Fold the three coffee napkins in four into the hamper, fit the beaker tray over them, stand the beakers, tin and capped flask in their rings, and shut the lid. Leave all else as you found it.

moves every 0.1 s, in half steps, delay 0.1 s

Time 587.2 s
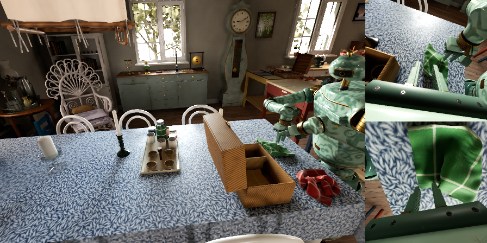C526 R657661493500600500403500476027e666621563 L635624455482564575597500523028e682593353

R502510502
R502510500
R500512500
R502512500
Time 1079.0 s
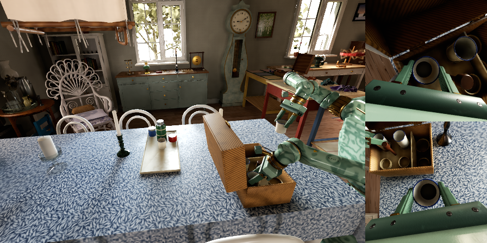C526 R628610456452587487475501597056e675565532 L572642392458586527554500584059e656596337

hold
hold
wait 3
L502490498
L504476498
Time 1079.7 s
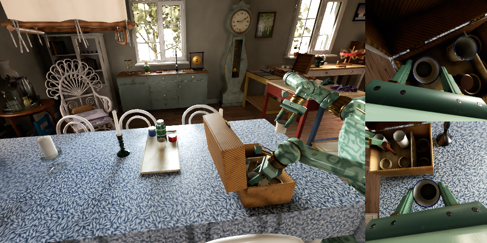C526 R628610456452587487475501597056e675565532 L572642392458586527554500584065e656595337

L506466498
L508462498
L510460496
L514456493
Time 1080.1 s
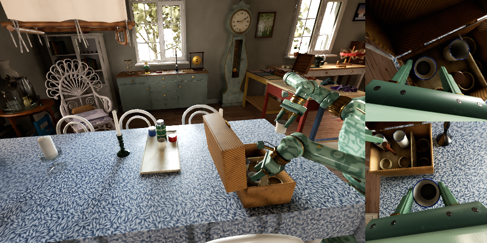C526 R628610456452587487475501597056e675565532 L573635392458586527554500584065e656593336

L518454493
L520452491
L516464493
L508484496
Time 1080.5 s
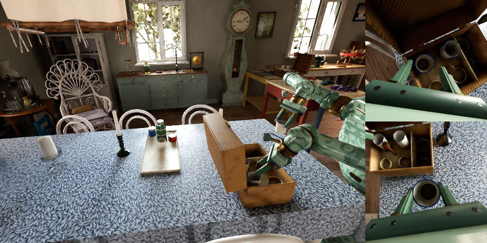C526 R628610456452587487475501597056e675565532 L577626390458586527554500584065e658588332

hold
hold
R500498498 L506496500500500500511
R495498488 L533486486498506498500
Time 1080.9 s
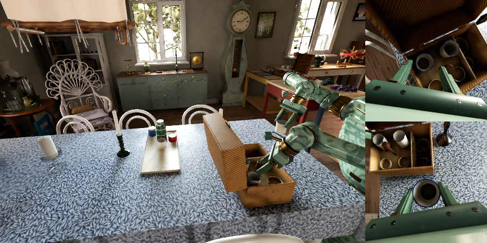C526 R628610456452587487475501597056e675565532 L577625390458586527554500584065e658587332

R489500476500498500500 L561474473498512496500
R485502469 L577470467498514496500
R483502469500496502500 L579470466498514496500e537476436
R485502471 L579468466496514496500
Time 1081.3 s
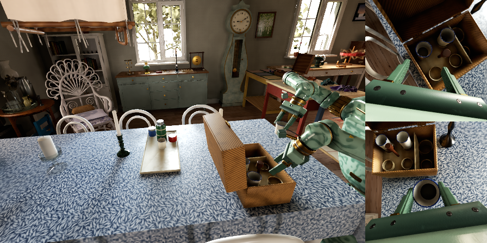C526 R625610451452587487474500596056e672564529 L590620384461588529561500579076e662585322

R485500471 L579468466496516494500
R485500469500498500500 L579470466496516494500
R481502469500496500500 L577472467496514494500
R470508463 L573480467496514494500
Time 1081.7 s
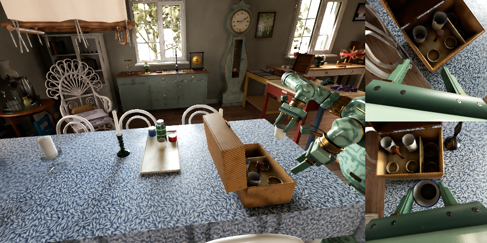C526 R621611444452587486472500596056e667563523 L606614377467589530569501573076e671580309

R458514458 L566488465496516494500
R452518452 L562494463494516494500
R452520452 L562494463494516494500
R454518454 L562492465494516494500
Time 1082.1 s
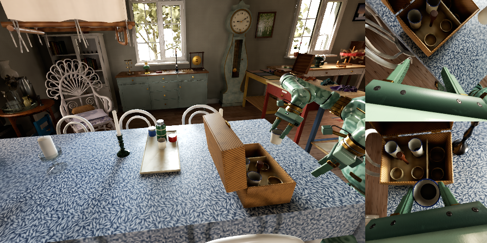C526 R610615434453587486471500596056e658565511 L621611368474592530577501564076e682579298

R452518454 L562492463494516494500
R450518454 L562494463494516494500
R454518456 L559494465494514494500
R467522467 L537496478
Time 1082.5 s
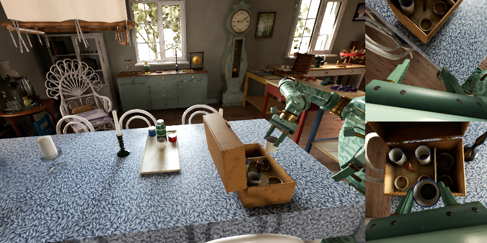C526 R601619426453587486471500596056e653567502 L632610361479593529583501556076e688579293

R477526481 L516498493498504496500
R481528489
R483528489
R492530492
